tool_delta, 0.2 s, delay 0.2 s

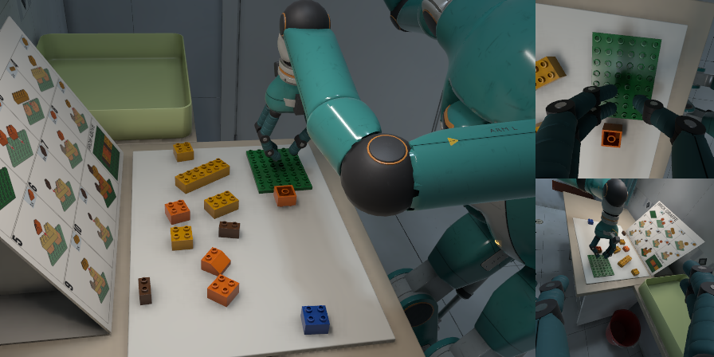R 114 284 1118, -35 39 -85, -89 -42 18, 126, tips 0 -75 146, 12 74 147, -12 74 147. L 61 519 828, -5 99 12, 97 1 25, 17, tips 0 18 145, 12 -17 147, -12 -17 147. Base. Camera 586, 4 58 82, 100 -6 0

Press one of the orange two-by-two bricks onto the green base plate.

R500500500 L496498499500499491530t500518500i500481500m500481500 B500500500
